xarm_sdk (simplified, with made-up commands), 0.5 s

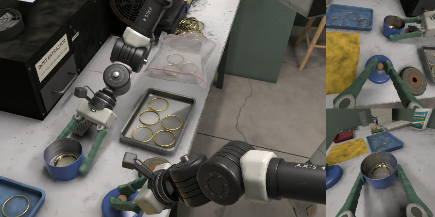R 836 -314 21, 77 44 -46, 50 -87 0, 94. L 764 -130 46, 40 -57 -72, -82 -57 0, 19. Camera 895 316 751, -34 -64 -68, -89 46 1
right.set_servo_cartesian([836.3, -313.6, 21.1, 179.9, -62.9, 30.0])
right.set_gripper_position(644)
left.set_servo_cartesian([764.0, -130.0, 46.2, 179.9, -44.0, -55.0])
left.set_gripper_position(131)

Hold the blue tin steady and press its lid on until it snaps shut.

right.set_servo_cartesian([810.3, -244.2, 35.1, 179.9, -62.9, 30.0])
right.set_gripper_position(577)
left.set_servo_cartesian([766.8, -131.9, 120.0, 179.7, -44.1, -54.9])
left.set_gripper_position(10)
